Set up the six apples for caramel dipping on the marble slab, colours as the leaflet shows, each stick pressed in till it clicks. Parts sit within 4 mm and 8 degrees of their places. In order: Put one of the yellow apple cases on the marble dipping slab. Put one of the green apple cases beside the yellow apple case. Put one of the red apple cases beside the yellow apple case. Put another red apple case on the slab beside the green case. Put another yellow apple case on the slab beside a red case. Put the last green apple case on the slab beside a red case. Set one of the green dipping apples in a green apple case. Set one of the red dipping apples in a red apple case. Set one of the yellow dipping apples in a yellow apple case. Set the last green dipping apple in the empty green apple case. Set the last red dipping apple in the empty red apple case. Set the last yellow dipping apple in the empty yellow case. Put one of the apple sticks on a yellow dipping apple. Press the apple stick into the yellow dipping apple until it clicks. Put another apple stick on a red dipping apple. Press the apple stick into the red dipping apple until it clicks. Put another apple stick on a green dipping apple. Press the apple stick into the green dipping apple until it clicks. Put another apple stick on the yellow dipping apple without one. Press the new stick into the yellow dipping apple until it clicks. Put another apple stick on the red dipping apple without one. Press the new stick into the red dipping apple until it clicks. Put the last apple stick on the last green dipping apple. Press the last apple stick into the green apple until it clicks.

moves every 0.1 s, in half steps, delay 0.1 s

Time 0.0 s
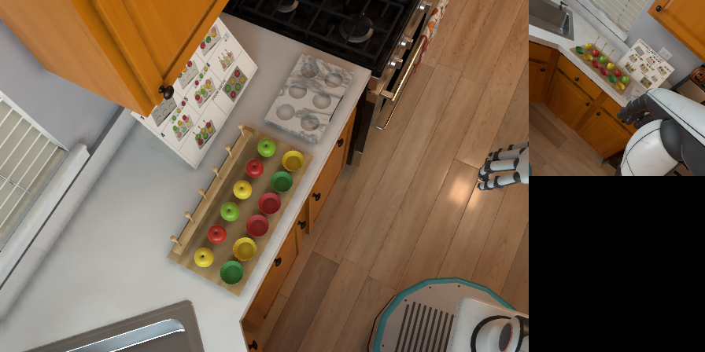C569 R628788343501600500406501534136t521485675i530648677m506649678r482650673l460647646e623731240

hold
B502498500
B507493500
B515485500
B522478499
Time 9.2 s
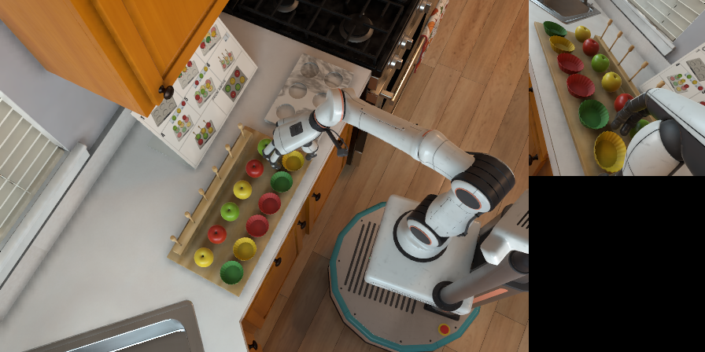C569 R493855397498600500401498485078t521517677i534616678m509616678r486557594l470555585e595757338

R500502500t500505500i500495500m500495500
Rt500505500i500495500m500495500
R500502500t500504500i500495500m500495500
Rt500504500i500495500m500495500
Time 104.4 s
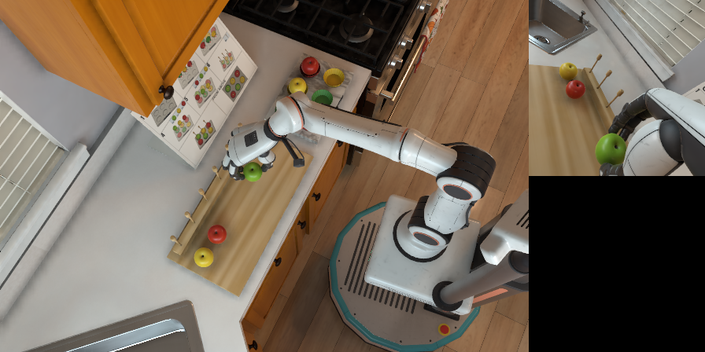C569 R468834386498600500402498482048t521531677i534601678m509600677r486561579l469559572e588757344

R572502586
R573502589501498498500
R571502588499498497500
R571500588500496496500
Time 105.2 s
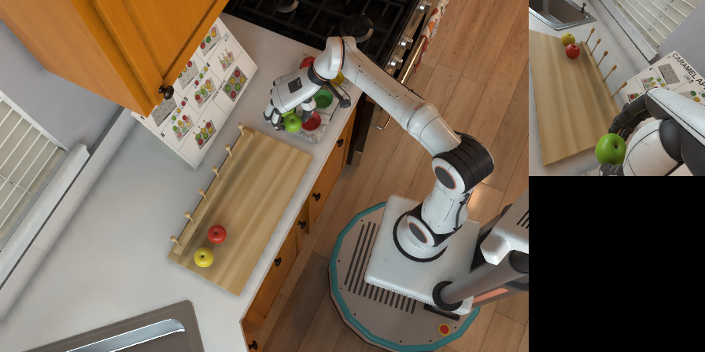C569 R498834425498600500403499477048t521531677i534601678m509600677r486561579l469559572e585757352

R571500588
R571504588500498496500
R565520578
R554540565501498498500
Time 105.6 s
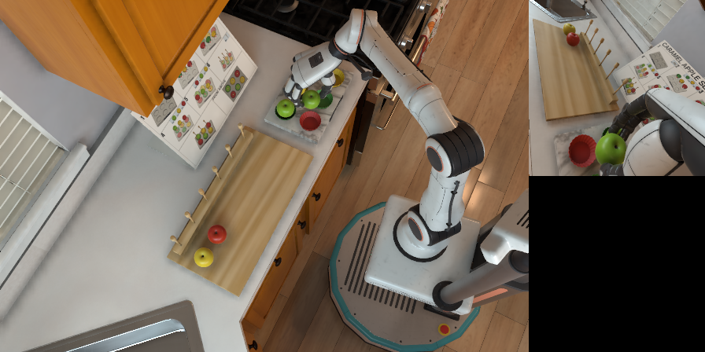C569 R511834442498600500403498476048t521531677i534601678m509600677r486561579l469559572e583759360

R532546538501498498500
R513540514
R502522501
hold
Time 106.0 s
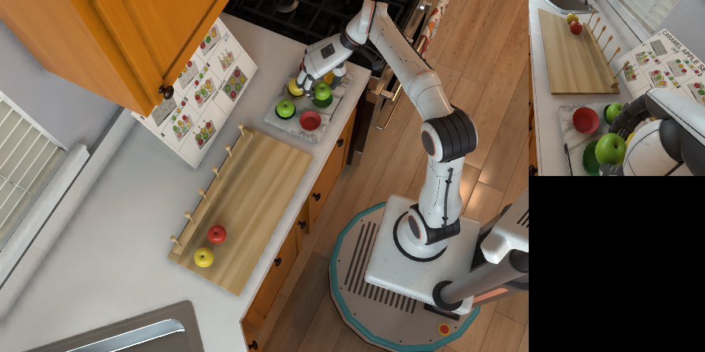C569 R518844451499600499403499475048t521531677i534601678m509600677r486561579l469559572e582761368

hold
hold
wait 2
R500498496
hold
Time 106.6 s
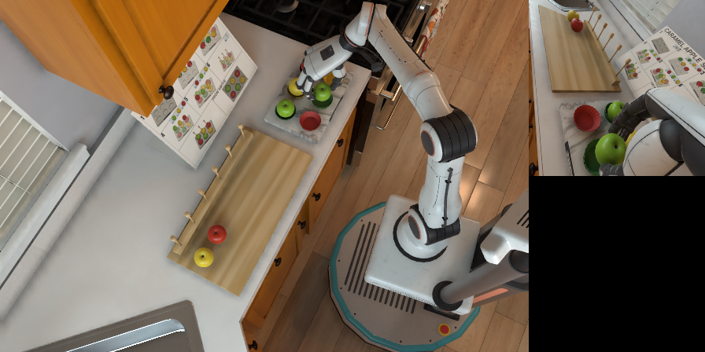C569 R518844451500600500403500475048t521531677i534601678m509600677r486561579l469559572e582761368

hold
hold
R503520499
R503538499
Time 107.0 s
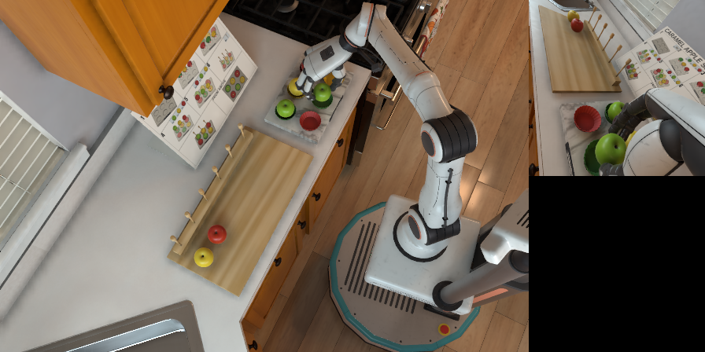C569 R518844451500600500403500475048t521531677i534601678m509600677r486561579l469559572e582761368

R503538499
R503524499
R501510498
hold
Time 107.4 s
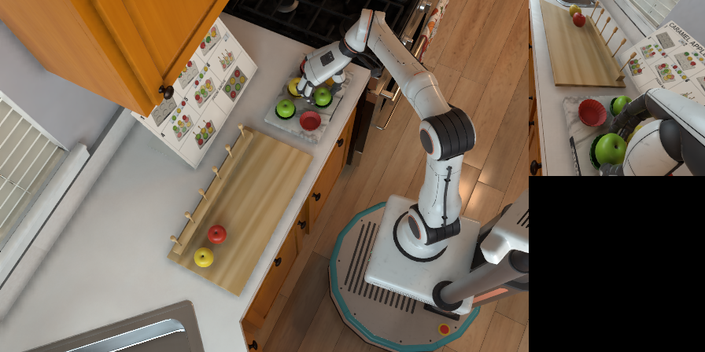C569 R519852451500600500403500475048t521531677i534601678m509600677r486561579l469559572e582761369

hold
R501500498t501507499i499495499m500497499
R501502498t500502500i500498500m500499500
Rt500499500i500501500m500501500
Rt500499500m500502500
Rt500498500i500502500m500502500
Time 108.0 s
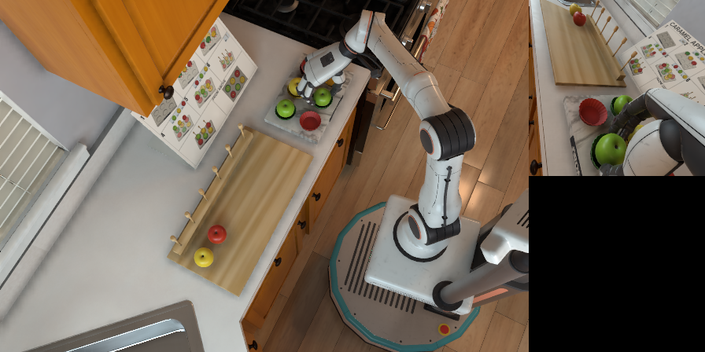C569 R518852451500600500403500475050t521530677i534602678m509601678r486561579l469559572e582761369

R500498500t500498500i500503500m500503500
R500482500t500494500i500507500m500505500r500499502l500499502
R497462496t500493500i500508500m500508500
R491438484r500497508l501498507
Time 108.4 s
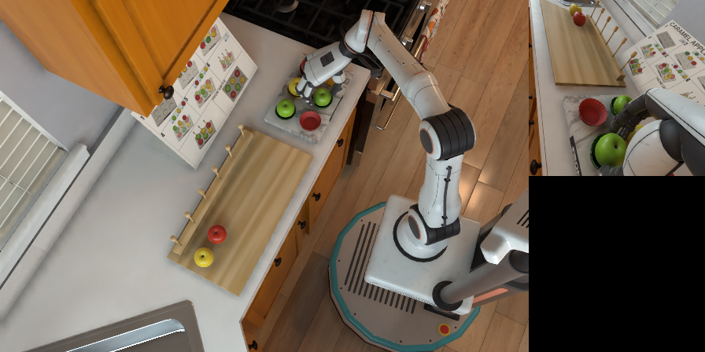C569 R518850451500600500403500475060t521526677i534608678m509606678r486560581l469558573e582761369

R478424470i500502500r500498506l501498505
R460444444500502500500
R442478421r500500503l501498504
R433496410498502499500
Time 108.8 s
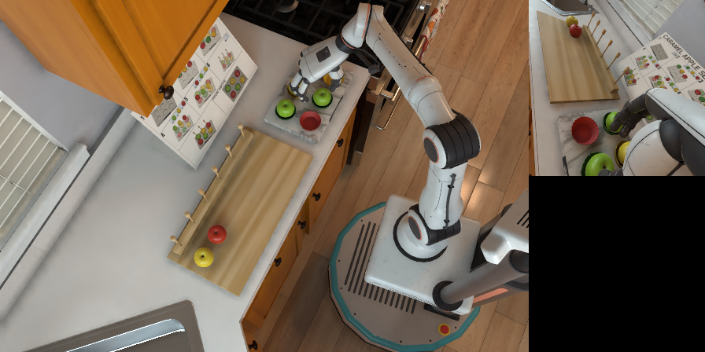C569 R512838442500600500403500475068t521522677i534611678m509611678r486558587l469556579e584758359

R432498411500502500500r500500503l501499503
R434498412499502502500r500500503l500500502
R435498410499502502500r500500503
R435500410499502502500r500500503l500501502
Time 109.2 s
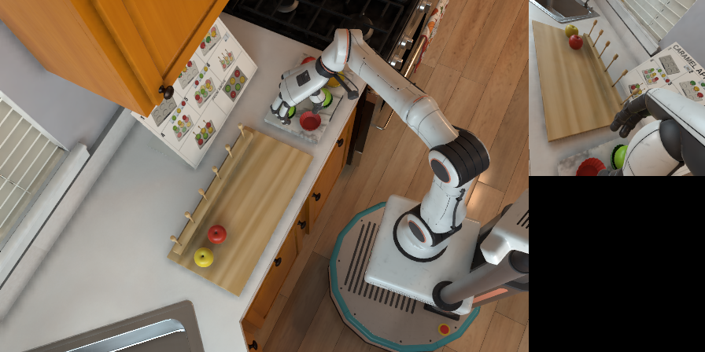C569 R497837423501600500403501477068t521522677i534611678m509611678r486558591l470555583e586757349

R433498410r500499502
R434498412498502504500
R434498412498504504500
R434500412
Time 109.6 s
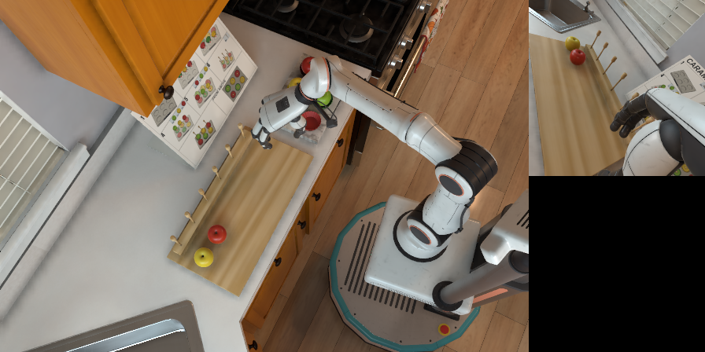C569 R482837403501600500402501479068t521522677i534611678m509611678r486557594l470555585e588757345

R434498412501502503500
R432498411501502503500
R434498412498502504500
R434500412498502504500
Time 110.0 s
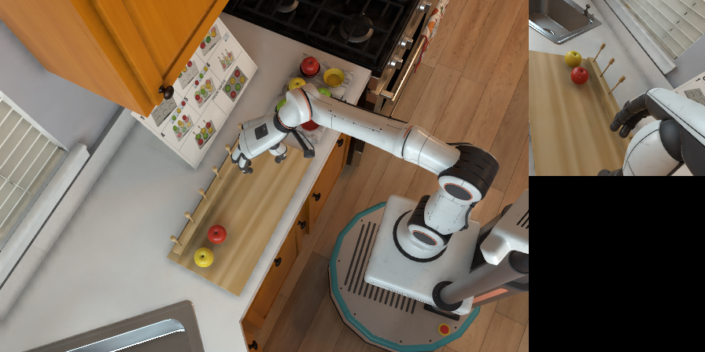C569 R468837383501600501402501481068t521522677i534611678m509611678r486557594l470555585e588757344

R434500412
R434498412498502504500
R434498412499504502500
R434498412
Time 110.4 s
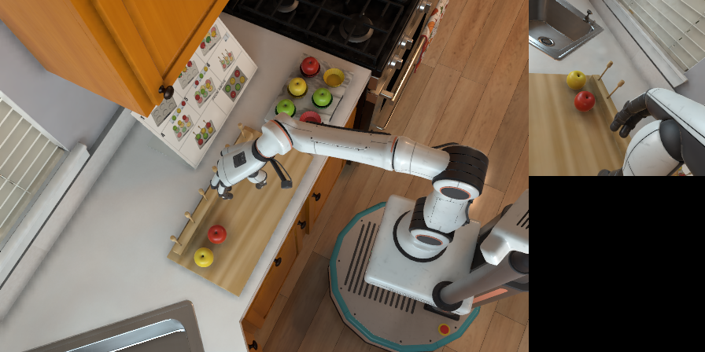C569 R453837364501600500402501482068t521522677i534611678m509611678r486557594l470555585e582757345

R433500414498502504500
R434504415498502504500
R441510423
R459520449
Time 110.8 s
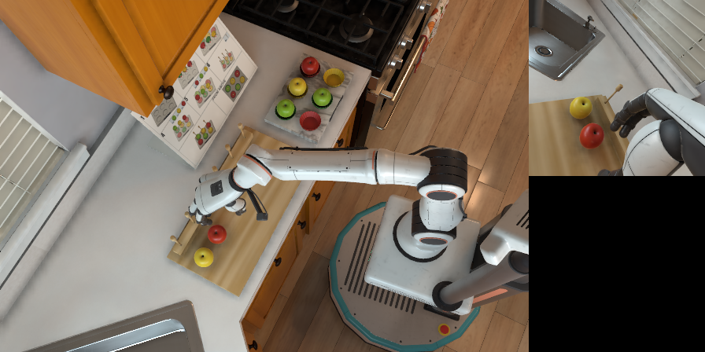C569 R439838345501600500401501484068t521522677i534611678m509611678r486557594l470555585e572759344

R481526476
R496518495498502504500
R500506500
hold
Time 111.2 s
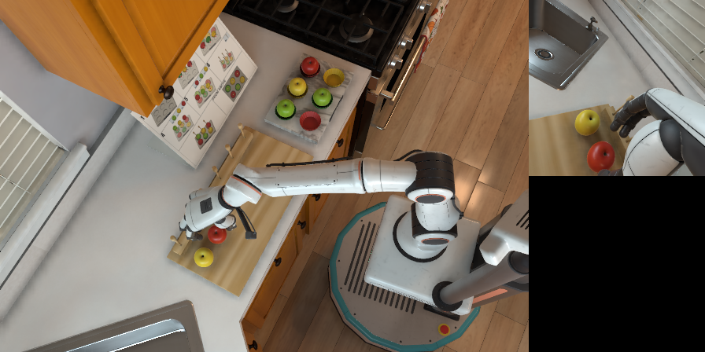C569 R435842339501600500401501485068t521522677i534611678m509611678r486557594l470555585e569759344

hold
hold
hold
R504498505
hold
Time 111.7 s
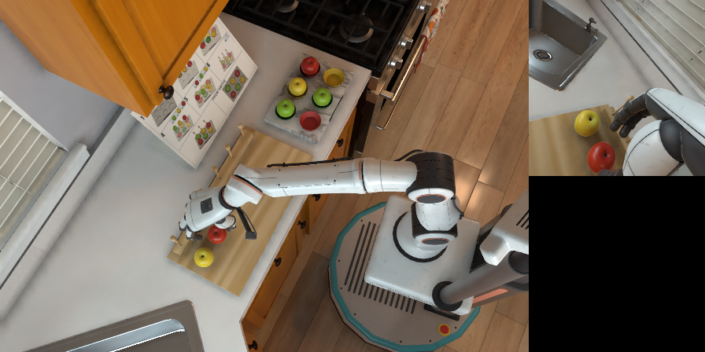C569 R435842339500600500401500485068t521522677i534611678m509611678r486557594l470555585e569759344

hold
R504498502
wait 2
R502524501
R502548501
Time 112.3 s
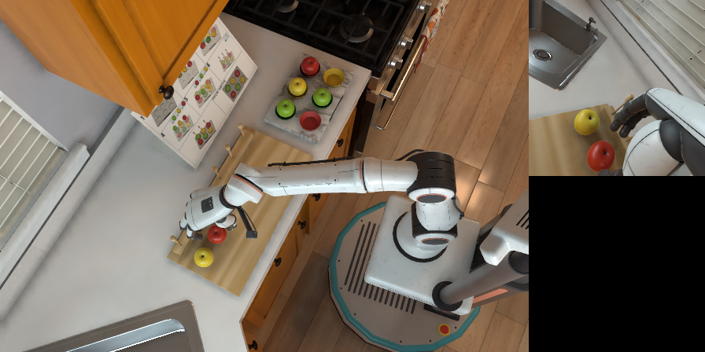C569 R435844340500600500401500485068t521522677i534611678m509611678r486557594l470555585e569759344

R502550501
R504532502
R504514500
hold
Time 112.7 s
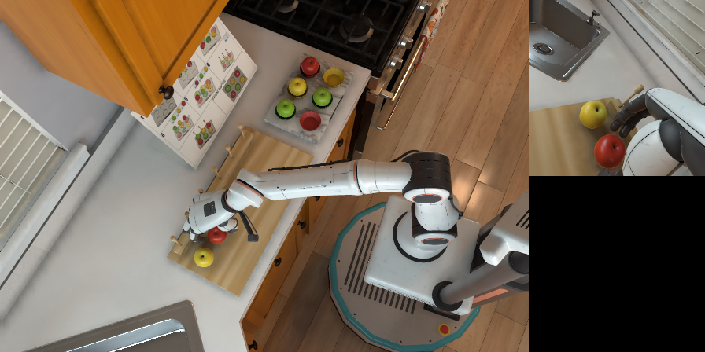C569 R435852340500600500401500485068t521522677i534611678m509611678r486557594l470555585e567760344

R502498501
hold
Rt500503500i500496500m500498500
R502498501t500509500i500491500m500492500
R502500501t500512500i500487500m500488500
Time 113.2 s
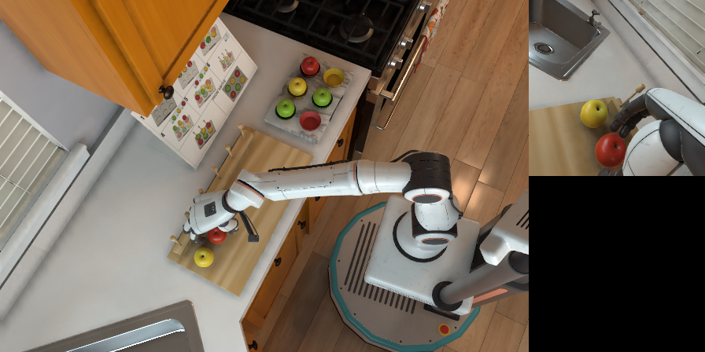C569 R435852340500600500401500485061t521525677i534607678m509608678r486557594l470555585e567760344

Rt500511500i500494500m500489500
Rt500499500i500498500m500495500
Rt500501499i499496499m500501500
R502500501t501505499i499494499m500499499r500501498l501500498
Rt501511498i499493499m500498499r500500496l501501496
Rm500496499r500500496
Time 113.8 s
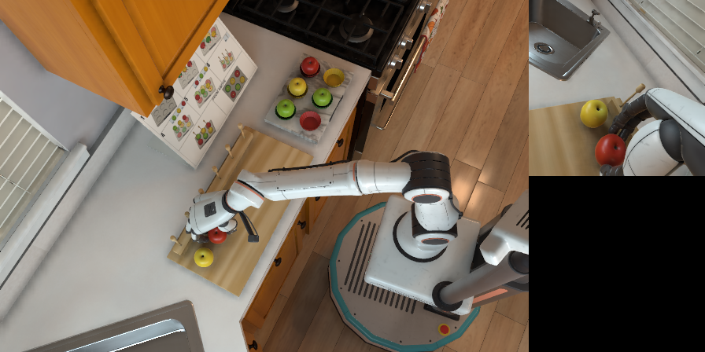C569 R435853340500600500401500485049t521530677i534600678m509600678r486557593l470555584e567760344

Rt501511498i499493499r500500496l501501496
R502496501m500496499r500500496l501501497
R502482501r500500496l501501497
R504462502r500501496l500501497
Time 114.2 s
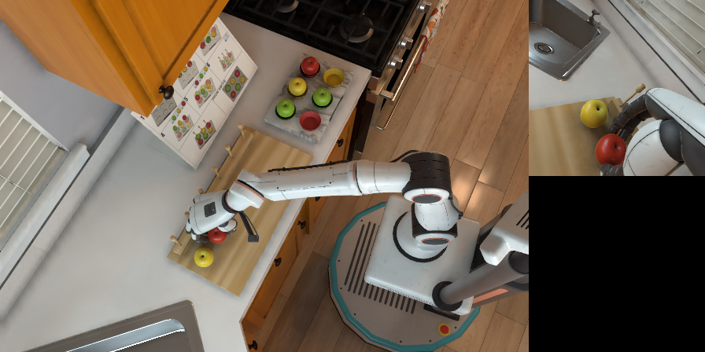C569 R435853340500600500401500485047t521531676i534600679m509599678r486557588l470557579e567760344

R505430503r499501496l500500497
R513412509r499501496l500501497
R533426536500498500500
R554456565r500501497l500501497
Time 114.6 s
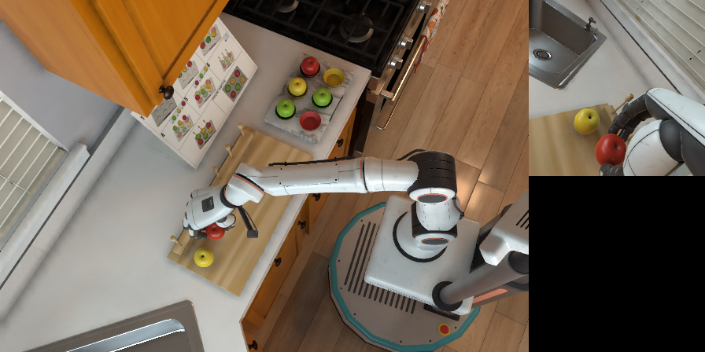C569 R436840341500600500401499485047t521531676i534600679m509599677r486558583l470558575e571759344

R567482582500496500500
R572492586r500502498
R572500586501498498500
R572500586499498497500
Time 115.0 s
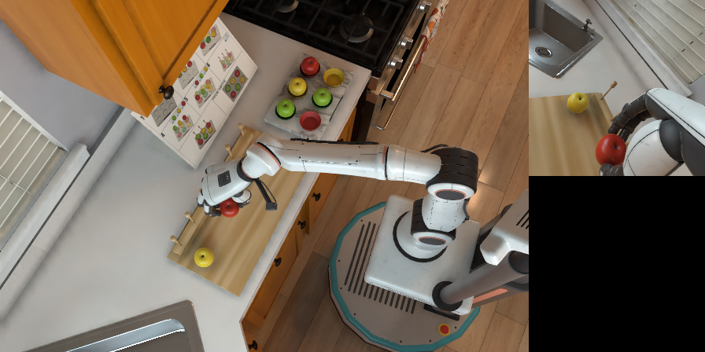C569 R448834357498600500401498483047t521531676i534600679m509599677r486559580l469559572e582757344

R574500587499496497500r499502499
R570500585
R570500585502498496500
R572500586502496496500
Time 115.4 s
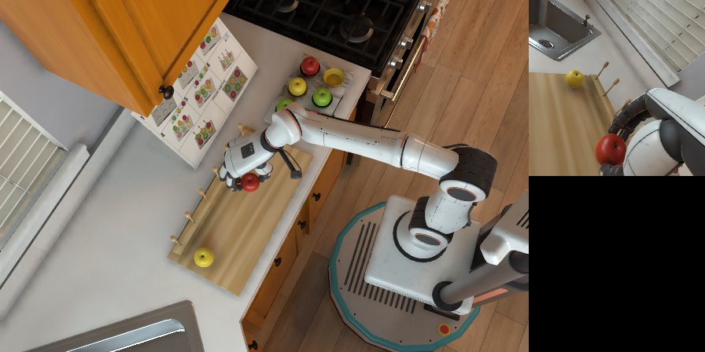C569 R465834378498600499402498481047t521531676i534600679m509599677r485561579l469559572e590757343

R572500586
R570500585501498498500
R571502588501498498500
R571502588502496496500
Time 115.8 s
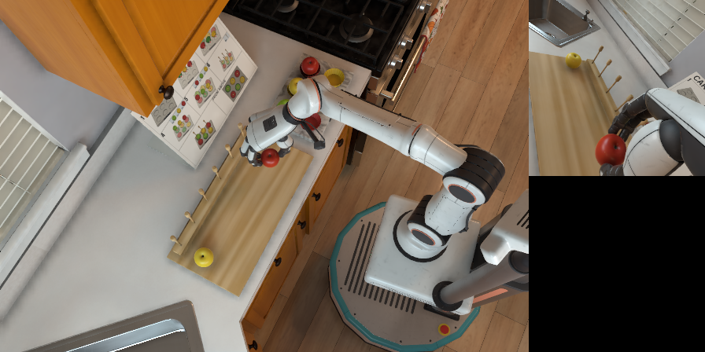C569 R478834394498600500402498479047t521531676i534600679m509599677r485561579l469559572e591757342

R569500587
R570500585500498496500
R572502586499498497500
R570504585501496498500
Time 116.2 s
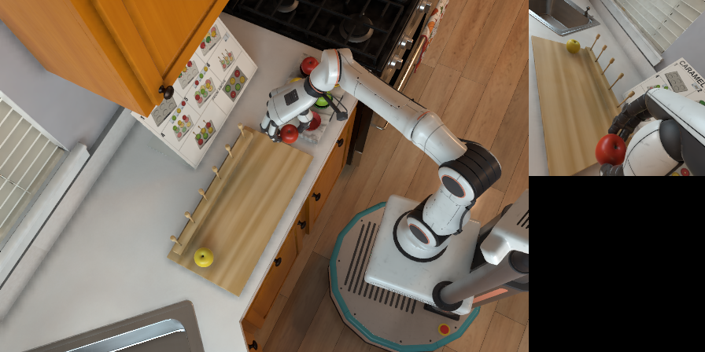C569 R493834413498600500403498477047t521531676i534600679m509599677r485561579l469559572e589757345

R563520577
R552538564
R531546539
R513540514
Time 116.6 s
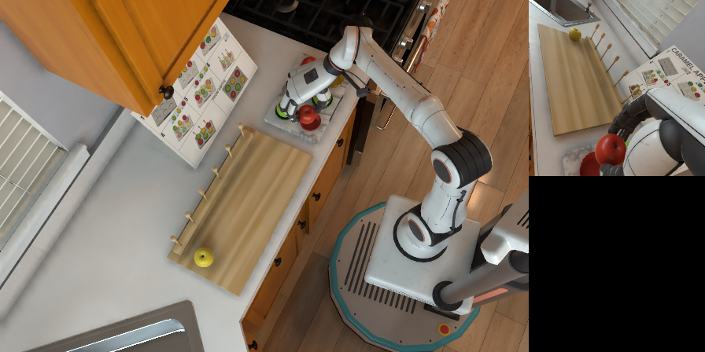C569 R507840431498600499403498475047t521531676i534600679m509599677r485561579l469559572e585758354

R503522499
R501506498
hold
R501498498501500498500
